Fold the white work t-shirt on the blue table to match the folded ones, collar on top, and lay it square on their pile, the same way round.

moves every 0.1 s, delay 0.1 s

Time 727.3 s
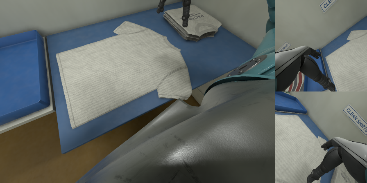C561 R531545352500600500439500580096t515488623i521606624m504606625e605537322 L451509319500600500561500421096t515512623i521394624m504394625e422483245 E462561

hold
E494490
E479465
E461436
E450418
E452421
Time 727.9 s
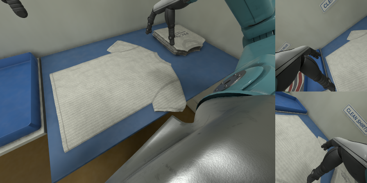C554 R522547352500600500434500575096t515488623i521606624m504606625e599539327 L445511313500600500567500425096t515512623i521394624m504394625e421485236 E458554

E467445
hold
hold
hold
hold
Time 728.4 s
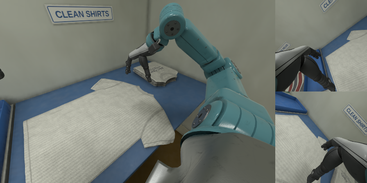C538 R501552350500600500422500562096t515488623i521606624m504606625e581544339 L432516298500600500579500438096t515512623i521394624m504394625e422490218 E448538

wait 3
R500501500 L500501500
Re500500499 Le499498499
Re501499499 Le499496499
R500500500e501499498 Le499494499
Re501499498 Le498493498
Re501498497 Le499492498
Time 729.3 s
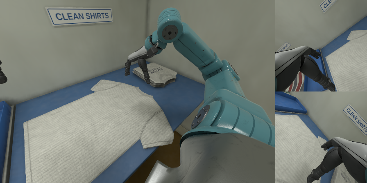C538 R500555350500600500422500562096t515488623i521606624m504606625e580547339 L431519298500600500579500438096t515512623i521394624m504394625e421491219 E448538

R500501500e502498496 Le498491498
Re502498495 Le498489498
Re502497494 L499501500e499488497
Re502497494 Le499489497
Re502496494 Le499489498
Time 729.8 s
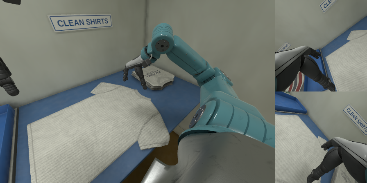C538 R497564353500600500422500562096t515488623i521606624m504606625e578554339 L428528301500600500579500438096t515512623i521394624m504394625e417495220 E448538

Re503495493 Le499489499
Re503495492 Le499489499
Re503494492 L501500500e499488499
Re504493492 Le500487499
Re504492492 Le500488499
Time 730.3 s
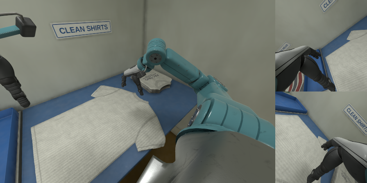C538 R494575355500600500422500562096t515488623i521606624m504606625e576562338 L424539303500600500579500438096t515512623i521394624m504394625e413499221 E448538

R500500500e503492492 L500500500e500489499
Re503492492 Le500488499
Re503491492 Le500488499
R500500500e503491492 Le500489499
R500499500e502493494 L500499500e500492500
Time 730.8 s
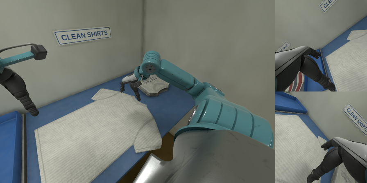C538 R491585358500600500422500562096t515488623i521606624m504606625e575569336 L421550306500600500579500438096t515512623i521394624m504394625e411504223 E448538

Re502495496 Le500494500
hold
R500499500
hold
hold
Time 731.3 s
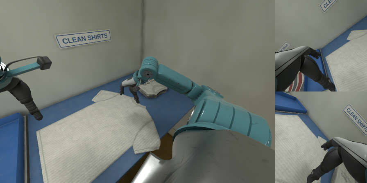C538 R490590358500600500422500562096t515488623i521606624m504606625e575571335 L420555306500600500579500438096t515512623i521394624m504394625e409506224 E448538

hold
hold
hold
E509506
E533521
E565541
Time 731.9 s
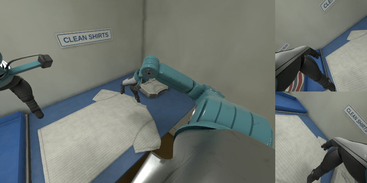C539 R493589359500600500423500564096t515488623i521606624m504606625e577570333 L422554308500600500577500437096t515512623i521394624m504394625e409505226 E449539

E591557
E602564
E591557
E562538
hold
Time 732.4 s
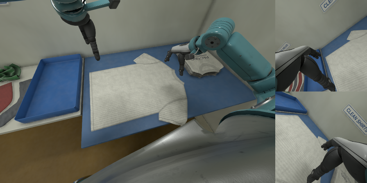C555 R552584353500600500460500592096t515488623i521606624m504606625e616565292 L466548340500600500540500409096t515512623i521394624m504394625e417500272 E476555

hold
hold
hold
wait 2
R501503498t500501501i500499501m500498500 L499504498t500499500i500501500m500502500
R501506496500501500500t500507501i500493501m500493500 L498509496t500493501i500507501m500507500
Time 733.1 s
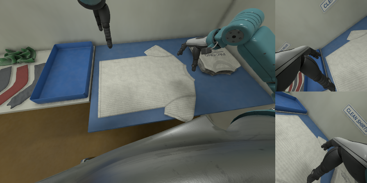C558 R560583350500600500467500594096t515488623i521606624m504606625e620564284 L474548343500600500534500406096t515512623i521394624m504394625e420499278 E480558

R501508493t500511501i500488501m500488500 L496515494500501500500t500489501i500512501m500512500
R502511491500501500500t500515501i500486501m500488500 L494520492t500486501i500514501m500512500
R503515489500501500500t500513500i500488500m500488500 L492525489500502500500t500487500i500512500m500512500
R503517487500502500500t500512500i500489500m500488500 L491529488500502500500t500488500i500511500m500512500e485509498
R503519486500502500500t500513500i500489500m500488500 L491532486500502500500t500487500i500511500m500512500e486510498
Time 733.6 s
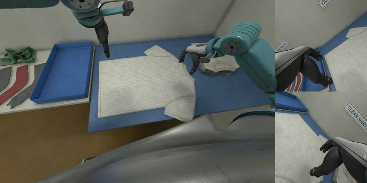C558 R561590345500600500468500595070t515505624i521589626m504591625e619569279 L471558338500600500532500405070t515496624i521411626m504409625e415503278 E480558

R503521485500502500500t500507500i500489500m500488500 L490534485500502500500t500493500i500511500m500512500e486512498
R504522484500502500500t500505500i500495500m500495500 L490536485499502500500t500495500i500505500m500505500
R504521485500502500500t500503500i500496500m500495500 L489535486500502500500t500497500i500504500m500505500
R503521484500502500500t500503500 L489535486500502500500t500497500
R503521484500502500500t500499500m500499500 L490535485500502500500t500501500i500501500m500501500
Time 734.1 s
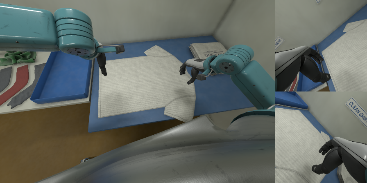C558 R563601337500600500472500596048t515515624i521577626m504578625e618577265 L465578331500600500528500404049t515486624i521422626m504422625e407510277 E480558

R504521484500502500500t500508499i500493499m500497499 L490535485500502500500t500492499i500507499m500503499e490517499
R504521484500502500500t500502500i500500499m500499500 L490535486500502500500t500498500i500501500m500501500e490516497
R503521484500502499500t500506499i500497499m500497499 L490535486500502500500t500493499i500504499m500503499e489518497
R503522484499502499500t500498500i500503500m500501500 L489536485500502500500t500501500i500497500m500499500e490520497
R504521485500502500500 L489536485499502500500
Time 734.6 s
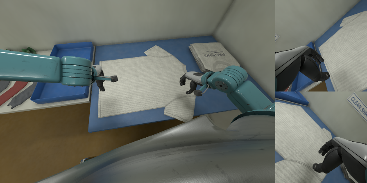C558 R565613328500600500476500597040t515520624i521574625m504575625e615581250 L460597323500600501524500403040t515480624i521427625m504425625e401520276 E480558

R504521485500502500500 L490535486500502500500
R504521484500502500500 L490535485500502500500
R503521484500502500500 L489535485500502500500e493521495
R503521484500502500500 L489535485500502500500
R504521485500502500500 L490535486500502500500
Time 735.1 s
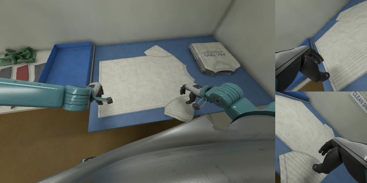C558 R567624320500600500479500598044t515517624i521576625m504577625e611582236 L454616315500600500520500402043t515482624i521424625m504424625e396532274 E480558

R504521485500502500500 L490533486500502500500
R503519486500502500500 L491531487500502500500
R502516489 L492526489e493525488
R502513491500501500500 L494522491500501500500e494522489
R502509493 L495516494e495516491
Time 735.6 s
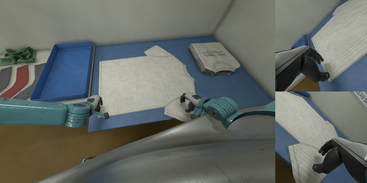C558 R569634313500600500482500598044t515517624i521576625m504577625e606582225 L449632308500600500517500402043t515482624i521424625m504424625e392545269 E480558

R501507495500501500500 L497512495500501500500e496512492
R501504497 L498506498e498507495
hold
L500500500
hold
hold
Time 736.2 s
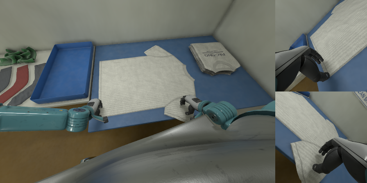C558 R569637311500600500483500599044t515517624i521576625m504577625e605581221 L448636306500600500516500401043t515482624i521424625m504424625e391551266 E480558

R500501500 L500501500
R500503500 L500503500
R500506500 L500506500
R500507500 L500508500
R499509500 L500509500
R499510500 L500511500
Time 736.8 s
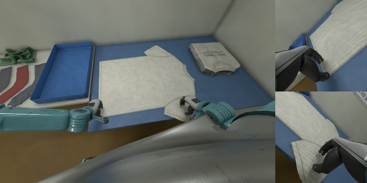C558 R569639311500600500484500599044t515517624i521576625m504577625e604582221 L448639306500600500516500401043t515482624i521424625m504424625e391552266 E480558

R500511500 L500512500
R501511500 L500511500
R500510500 L500510500
R500508500 L500508500
R500505500 L500506500e500509495
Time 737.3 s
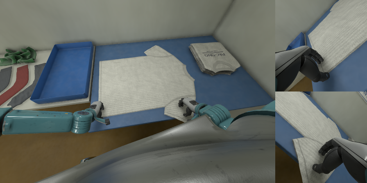C558 R569644311500600500483500599044t515517624i521576625m504577625e602583222 L448644306500600500516500401043t515482624i521424625m504424625e392556265 E480558

R500504500 L501504500e499510494
L500502500
Lm500500501
hold
Rt500500501i500501501m500500501 Li500499501
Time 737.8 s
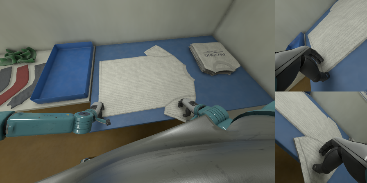C558 R569646311500600500483500599044t515517624i521576625m504577625e602584222 L448646307500600501516501401043t515482624i521424625m504424625e392559264 E480558

hold
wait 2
R500502501t500502500i500498500m500498500 L499503500500500500500t500499500i501501500m500501500
R500503502t500506500i500494500m500494500 L499503501501500500500t500496500i500506500m500505500
R500503503i500493500 L499503502501500501500
R500503503i500494500m500495500 L499503502501500501500t500496500i500506500m500505500
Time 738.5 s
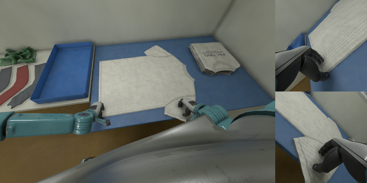C558 R569646312500600500483500599039t515519625i521573626m504573626e602584222 L448646307500600503516503401039t515480624i521427626m504427625e392560263 E480558

R500503502t500506500i500493500m500494500 L499503502501500500500t500496500i500506500m500505500
R499503502t500506500i500493500m500495500 L499503502501500500500i500506500m500505500
R499503503t500506500i500493500m500494500 L499503503i500506500m500505500
R500503503t501507499i500493499m500494499 L499503503t500495500i500507499m500505500
R500503502t501507499i500492499m500495499 L499503503i500507499m500505500
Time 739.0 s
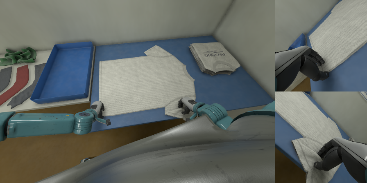C558 R569646313500600500483500599024t515526625i521563626m504565626e602585224 L448646309500600504516504401029t515479624i521435626m504434625e392560263 E480558

R500503502m500495500 L499503503t500495500i500506500m500505500
R499502503t500504500i500495500m500496500 L498503503t500494500i500505500m500505500
R499502503t500504500i500495500m500496500 L498503504t500494500i500505500m500505500
R500502502t500504500i500495500m500495500 L498503504t500494500i500506500m500505500
R500502502t500505500i500495500 L499503503t500493500i500505500m500505500
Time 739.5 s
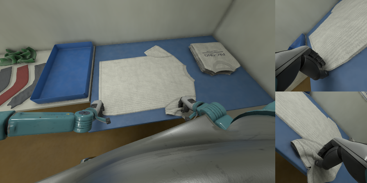C558 R568646314500600500483500599009t515532624i521555626m504558625e602586225 L447646310500600504516504401018t515475625i521443625m504441625e392560264 E480558

R500502503t500505500i500494499m500496500 L499503503t500493500i500506500m500505500
R499503503t500505500i500494499m500495500 L498503503t500492499i500506499m500505500
Rt500506500i500495499 Lt500492500i500506499m500505500
Rt500502499m500495500 Lt500492500m500505500
Rm500495500 Lt500493500i500503499m500505500
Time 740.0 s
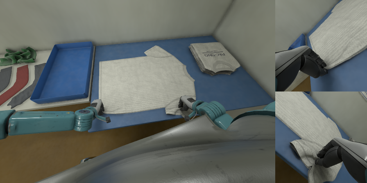C558 R568646316500600500483500599001t515535625i521551626m504552626e602587226 L447646311500600504516504401004t515469625i521451625m504448626e393560264 E480558

Ri500498499m500494499 Lt500490499m500505500
Rt502518494i499490496m500496497 Lt500493498i500501499m500501499
R501503499t503533487i497482491m501493495 Lt502479493i498511496m500505497
Rt505543479i496476487m501490493 L499504500t504466485i497521490m501510494
Rt505542479m501489493 Lt505457478i496527485m501514492
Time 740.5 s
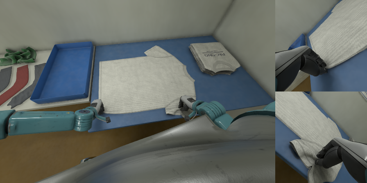C558 R568646316500600500483500599000t516535625i522549625m505550625e602587226 L447646311499600504516504401000t515466625i521450625m504451625e393560264 E480558

Ri495474486
Rm500488493
Ri496473485
Rt505541478
hold
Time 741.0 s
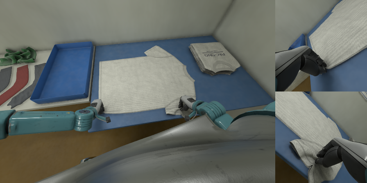C558 R568646316500600500483500599000t516537625i522550625m506549624e602586226 L447646311499600505516505401000t514464625i522451625m505452625e393560264 E480558

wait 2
R500502500
R500499500499500500500 L499500500
R500494500 L499497500499500500500
R500489501498500500500 L500494501498500500500
R499485502497500499500 L500492501497500500500
R499482504497500499500 L499490502496500499500
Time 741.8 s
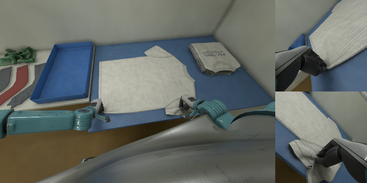C558 R568643315500600499484501599000t516537625i522550626m508549625e603586227 L447644311499600503516503401000t514464625i522451625m505452625e392559264 E480558

R499479507497500499500 L499488504496500499500
R498478509496500500500 L499488506496500499500e500485506
R498479512496500500500 L499489507496500499500
R498480514496500499500 L498489508496500500500
R498481516496500499500 L498489509496500500500
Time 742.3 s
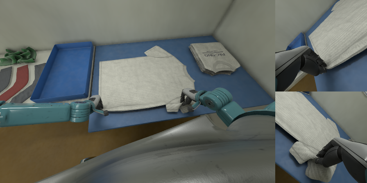C558 R567633319501600492484508598000t516537625i522550626m508549624e607586236 L447639313501600496516496401000t514464625i522451625m505452625e392552266 E480558

R497482518496500499500 L498490510496500499500
R496483520496500500500 L498491510495500499500
R496485521496500500500 L498491512495500499500
R496486522496500499500 L498492513496500499500
R496487524496500499500 L498493513496500499500
